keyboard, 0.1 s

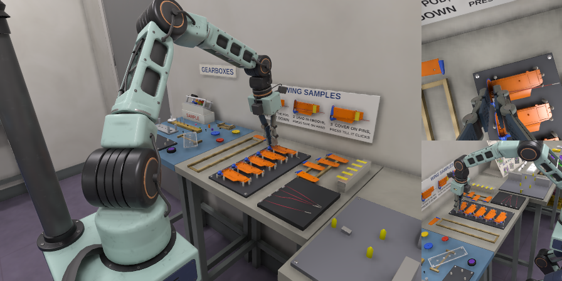R 197 384 902, 20 97 11, 65 -5 -75, 10. Base. Camera 423, -3 38 92, 100 7 0

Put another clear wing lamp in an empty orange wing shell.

> r3 s3
